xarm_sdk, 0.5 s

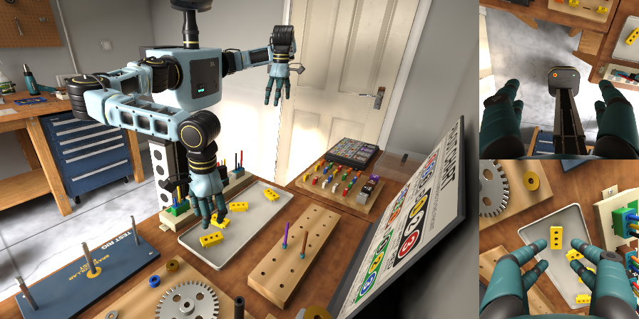R 452 -474 92, 1 5 -100, -84 54 2, 34, tips 19 -25 131, 19 25 131, -19 25 131, -19 -25 131. L 409 68 261, 0 0 -100, 0 -100 0, 112, tips 19 66 131, 19 -66 131, -19 -66 131, -19 66 131. Base. Camera 738 -849 482, -42 78 -46, 88 48 2
right.set_servo_cartesian([452.3, -473.6, 91.8, 179.0, 2.5, -122.9])
right.set_gripper_position(256)
right.move_thumb(18.5, -25.0, 131.1)
right.move_index(18.6, 24.8, 131.5)
right.move_middle(-18.6, 25.3, 131.2)
right.move_ring(-18.6, -25.4, 131.2)
left.set_servo_cartesian([408.9, 67.7, 261.2, -179.8, 0.1, 0.0])
left.set_gripper_position(850)
left.move_thumb(18.5, 66.1, 131.0)
left.move_index(18.6, -66.1, 131.0)
left.move_middle(-18.6, -66.1, 131.0)
left.move_ring(-18.6, 66.1, 131.0)
base.move(0.0, 0.0, 0.0)

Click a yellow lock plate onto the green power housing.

right.set_servo_cartesian([459.0, -475.0, 46.5, 180.1, -0.2, -124.4])
right.set_gripper_position(255)
right.move_thumb(18.5, -24.5, 131.1)
right.move_index(18.6, 24.5, 131.4)
right.move_middle(-18.6, 25.4, 131.1)
right.move_ring(-18.6, -25.0, 131.2)
left.set_servo_cartesian([407.5, 68.3, 261.6, -179.9, 0.1, 0.0])
